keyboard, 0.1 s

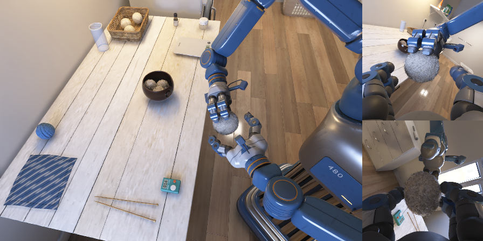R 118 526 378, 9 22 -97, -47 -85 -23, 56, tips 0 -41 116, 15 38 117, -15 38 117. L 134 519 326, -31 22 92, 79 -48 38, 95, tips 0 60 116, 15 -58 117, -15 -58 117. Camera 811, -2 82 58, 100 3 0

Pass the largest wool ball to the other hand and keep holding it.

R> x15
